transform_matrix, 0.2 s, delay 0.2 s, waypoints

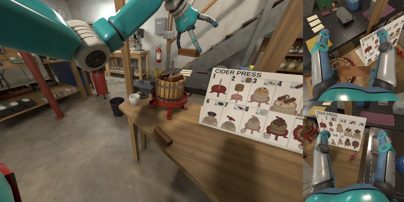R 484 -365 1106, 77 28 -57, -13 -80 -58, 126, tips 0 -72 123, 73 0 123, 0 89 114, -89 0 114. L 680 167 1116, 72 -36 -59, 5 -82 56, 126, tips 0 73 123, 73 0 123, 0 -76 120, -79 0 120. Base. Head 33 30. Camera 152 49 1098, 72 47 -50, 55 -84 0
right matrix: 0.619 -0.132 0.774 0.484 -0.526 -0.801 0.284 -0.365 0.583 -0.583 -0.566 1.106; gripper: 0.126; thumb: 0.000 -0.072 0.123; index: 0.073 0.000 0.123; middle: 0.000 0.089 0.114; ring: -0.089 0.000 0.114
left matrix: 0.687 0.053 0.725 0.680 0.440 -0.824 -0.357 0.167 0.579 0.564 -0.589 1.116; gripper: 0.126; thumb: 0.000 0.073 0.123; index: 0.073 0.000 0.123; middle: 0.000 -0.076 0.120; ring: -0.079 0.000 0.120
base: 0.000 0.000 0.000
head: 0.578 0.524

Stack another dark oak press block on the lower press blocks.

right matrix: 0.618 -0.128 0.776 0.484 -0.524 -0.802 0.286 -0.364 0.586 -0.583 -0.563 1.106; thumb: 0.000 -0.073 0.123; index: 0.072 0.000 0.123; middle: 0.000 0.090 0.114; ring: -0.090 0.000 0.114
left matrix: 0.638 0.128 0.760 0.715 0.500 -0.819 -0.282 0.205 0.586 0.560 -0.586 1.118; gripper: 0.122; middle: 0.000 -0.062 0.125; ring: -0.065 0.000 0.126
base: 0.001 0.000 0.000
head: 0.580 0.524
